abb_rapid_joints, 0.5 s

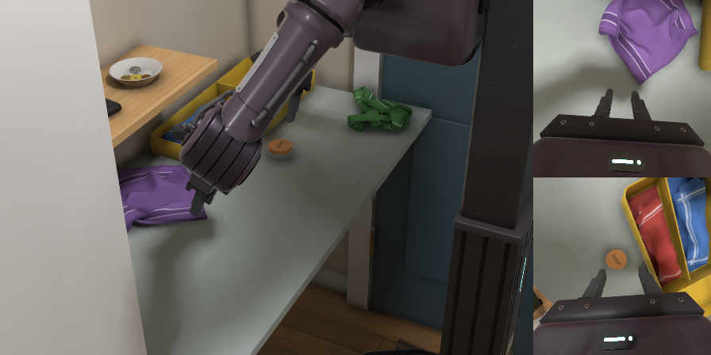R joints -5 9 4 96 -50 -75 -21, 438 -229 121, 18 3 -98, 92 -36 16, 58. L joints 27 39 -74 94 -23 -52 96, 434 113 81, 40 -5 -92, -1 -100 4, 33. Torso joints 887. Base. Camera -323 1167 995, 42 -72 -55, -88 -48 -3
T_ROB_R: MoveAbsJ [-5.3,8.8,4.0,95.6,-50.3,-75.0,-21.2], vmax, fine, tool0;
T_ROB_R: g_MoveTo 58.4;
T_ROB_L: MoveAbsJ [27.0,38.7,-73.5,94.0,-23.2,-52.2,96.4], vmax, fine, tool0;
T_ROB_L: g_MoveTo 32.9;
Set_torso [887.1];
Set_base [0.0,0.0,0.0];

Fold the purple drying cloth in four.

T_ROB_R: MoveAbsJ [-15.5,12.3,-6.9,105.2,-33.8,-75.5,-7.6], vmax, fine, tool0;
T_ROB_L: MoveAbsJ [32.8,25.2,-82.1,77.6,-10.7,-52.3,91.4], vmax, fine, tool0;
Set_base [0.2,-0.1,0.0];
